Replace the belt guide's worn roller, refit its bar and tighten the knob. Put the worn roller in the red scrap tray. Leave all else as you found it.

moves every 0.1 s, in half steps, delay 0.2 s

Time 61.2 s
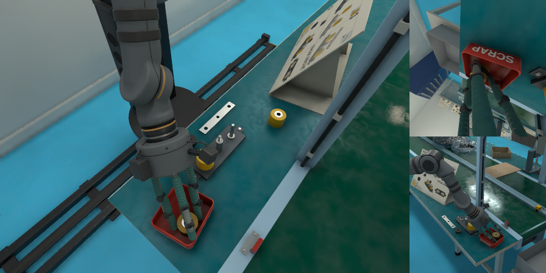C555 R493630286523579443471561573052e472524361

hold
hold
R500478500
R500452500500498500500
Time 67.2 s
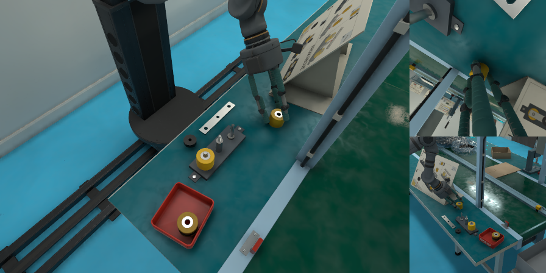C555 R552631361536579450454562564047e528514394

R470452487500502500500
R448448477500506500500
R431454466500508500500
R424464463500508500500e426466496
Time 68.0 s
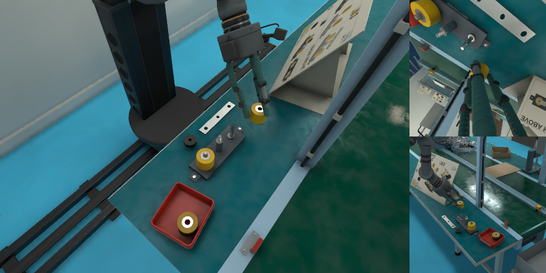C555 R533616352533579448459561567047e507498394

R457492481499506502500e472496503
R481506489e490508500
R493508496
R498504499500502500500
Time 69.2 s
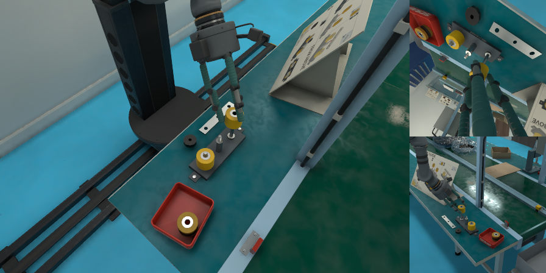C555 R518612346529579446463561569047e495496397

R500504500e501506506
R500508500e502510501
R502510501e502510497
R501510498e503510499
R500510500
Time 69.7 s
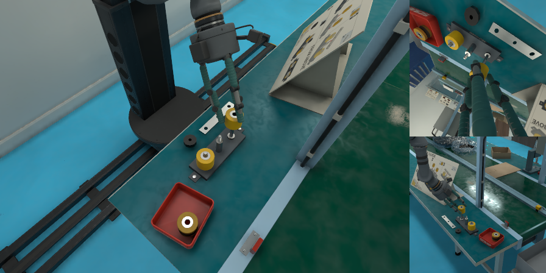C555 R519613346529579446463562569047e495498397

R499510502
R500510500
R498510499501500498500
R500510500
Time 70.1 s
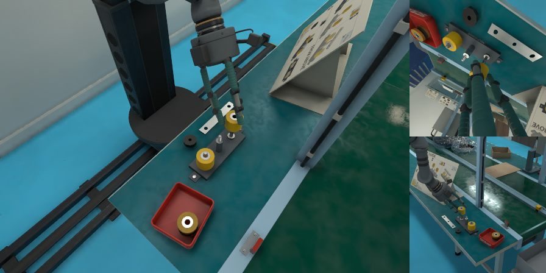C555 R519616346529579446463561569047e496500396

R500510500
R500510500
R500510500
R500510500
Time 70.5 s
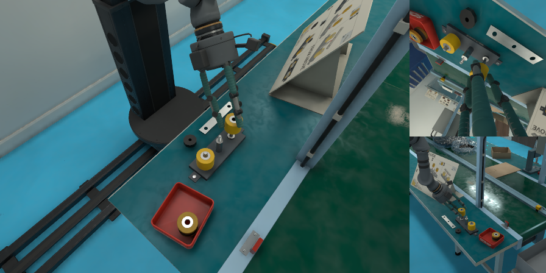C555 R519618345530579446463561570047e495502394

R500510500
R500510500
R500510500
R500510500
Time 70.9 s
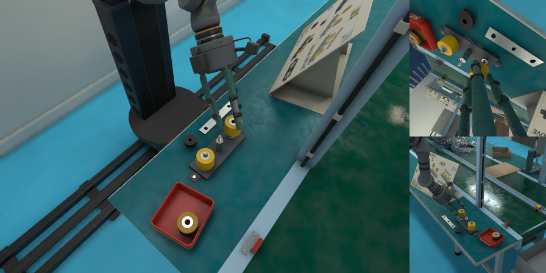C555 R519621345530579446463561570047e495504392

R500510500
R500510500
R500510500
R500510500
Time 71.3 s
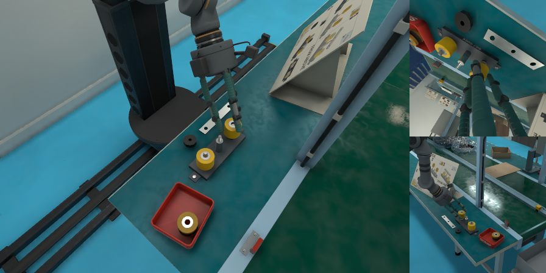C555 R519623345530579446463561570047e495506391

R500510500
R500510500
R500510500
R500510500
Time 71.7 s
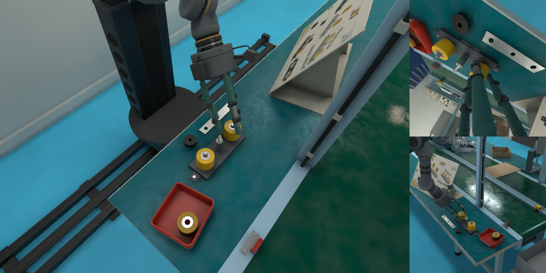C555 R519625345530579446463561570047e496509389

R500508500
R500500500
hold
hold
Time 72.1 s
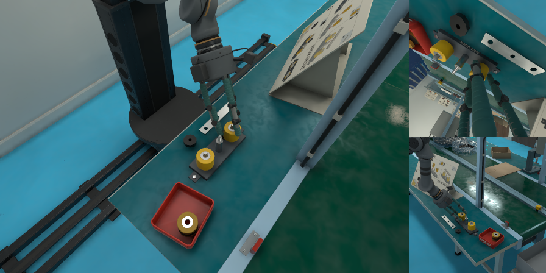C555 R519626346530579446463562569047e496509389

hold
hold
hold
R500500500500500500513
hold
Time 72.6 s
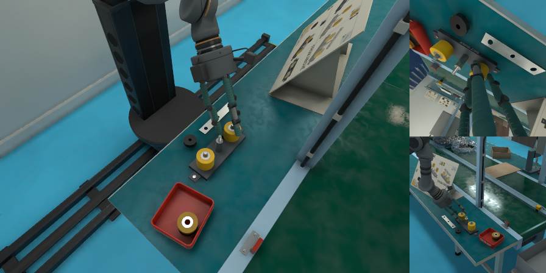C555 R519626345530579446463561570047e496509389

hold
hold
hold
hold
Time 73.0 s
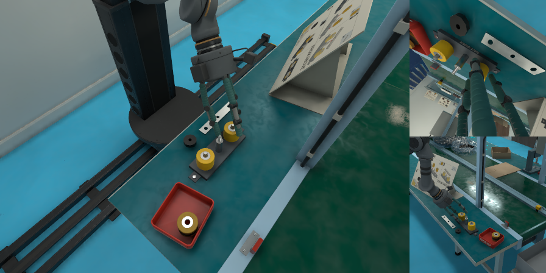C555 R519626345530579446463561570060e496509389

R499490502499486512500
R497480505496470527500
R494480513496456541500
R492482519496442553500
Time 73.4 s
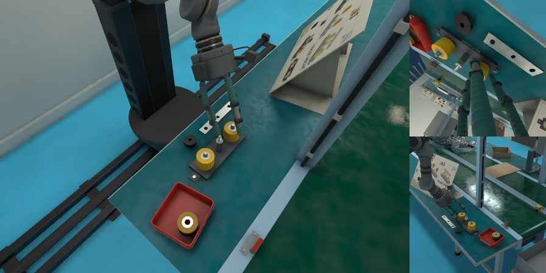C555 R518624346528581448450558564060e496506391

R488486521498432557500
R487492523502430557497
R486498524505430554500
R486498527507430551500
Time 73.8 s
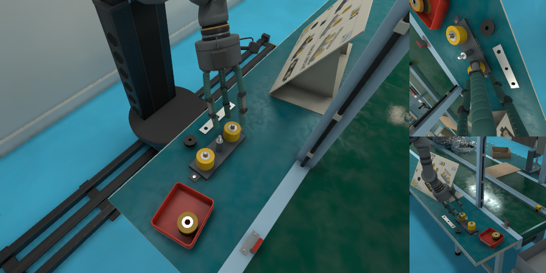C555 R516621350516589458408529527059e501499398

R487498530512428547500
R486498532517424543500
R484498528520422538500
R484500520521420533500
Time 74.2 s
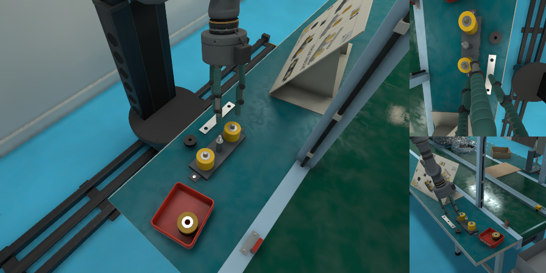C555 R513621357504596471404496473057e505499406

R488506521524418526500
R491512520525418517500
R492520519523420508500
R493528517523424501500
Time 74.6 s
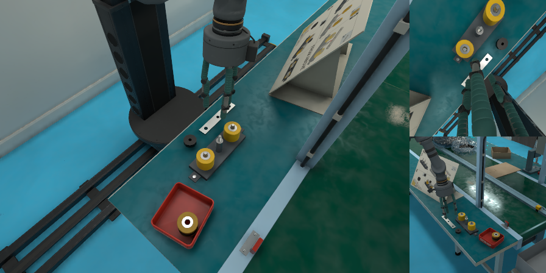C555 R511622362497599487440488421057e505497398

R495528514518444498500
R498520506509466497500
R501510503504484498500
R502504501501494498500
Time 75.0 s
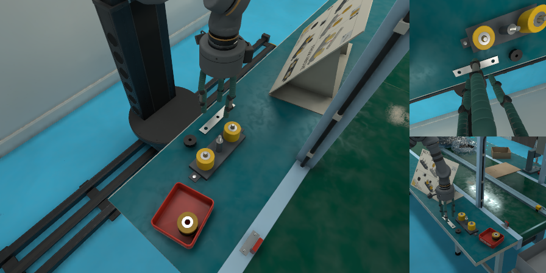C555 R509627365499600499480499402057e502500389

R500502500501498498500
hold
hold
hold
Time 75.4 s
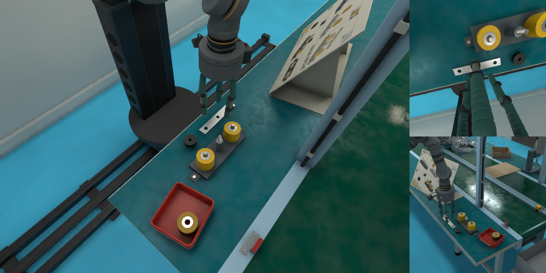C555 R510628365500600500482500402057e501500388

hold
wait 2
R501508498500498500493
R501516498
R501524498
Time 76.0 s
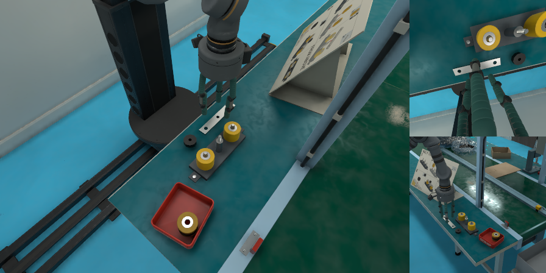C555 R510628365500600500483500401056e502501388

R500528500
R500522500
R500512500
R500506500
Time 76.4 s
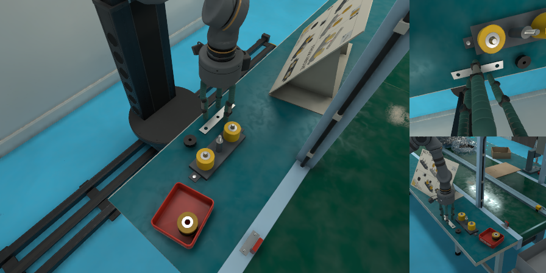C555 R510633364500600500483500401050e503505385

R500504500
hold
hold
R500500500500500500480
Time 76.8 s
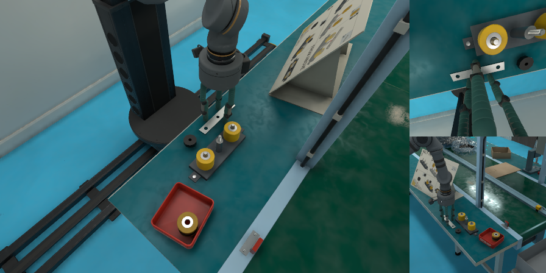C555 R510634364500600500483500401050e503506384

hold
hold
hold
hold
hold
